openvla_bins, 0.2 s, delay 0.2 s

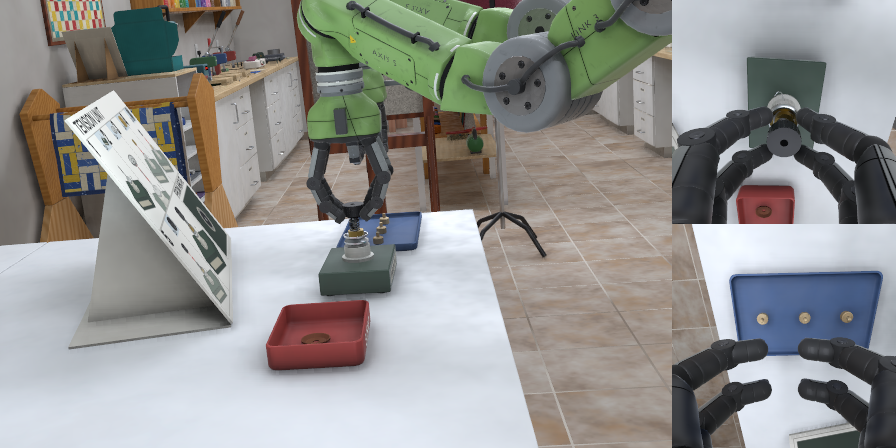R 54 -97 1390, 10 97 23, -13 25 -96, 21, tips 19 -19 131, 18 18 130, -18 19 131, -18 -18 131. L 22 -21 1143, 11 97 23, 99 -8 -12, 18, tips 18 17 147, 18 -17 146, -18 -17 147, -18 17 147. Base. Camera 1262, -10 -97 -24

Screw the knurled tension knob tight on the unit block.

128 128 128 128 128 128 43 128 128 128 128 128 128 128 128 128 128 128 128 128 128 128 128 128 128 30 128 125 128 128 130 128 128 131 128 128 125 128 128 128 128
